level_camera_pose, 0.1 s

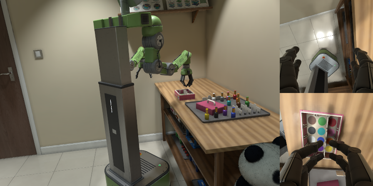R 370 472 1797, 1 100 -1, 98 -1 22, 12, tips 18 -14 147, 18 14 147, -18 14 146, -18 -14 147. L 6 435 2117, 0 100 0, 99 0 -16, 126, tips 18 74 147, 18 -74 147, -18 -74 147, -18 74 147. Base. Camera 581, -2 27 96, 100 8 0
R593618699501600499598499522012t500500500i500500500m500500500r500500500 L501609779500600500599500484126t500500500i500500500m500500500r500500500 B500500500

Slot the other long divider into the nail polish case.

R596616695502600495593500537013t500501500i500501500m500501500 L502609779500600500599500484126
